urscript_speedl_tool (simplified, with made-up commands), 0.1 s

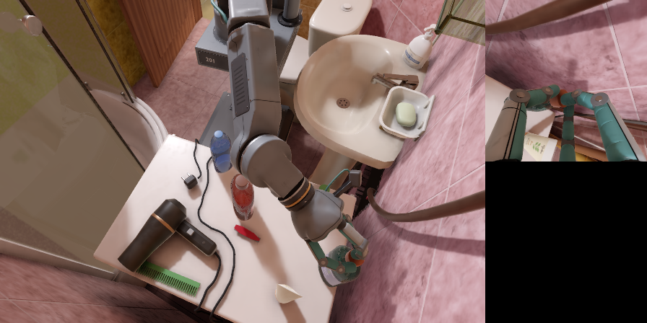R 195 527 92, 69 49 -54, -34 -44 -83, 12, tips 0 -20 145, 0 0 135, -15 14 146. Camera 741, -2 88 48, 100 2 0

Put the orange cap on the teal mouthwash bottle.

speedl(in_tool([0.000, 0.000, 0.000, -0.60, -0.32, 0.39]), a=5)
rq_move(224)
set_thumb([0.000, 0.000, 0.000])
set_index([0.000, 0.000, 0.000])
set_middle([0.000, 0.000, 0.000])
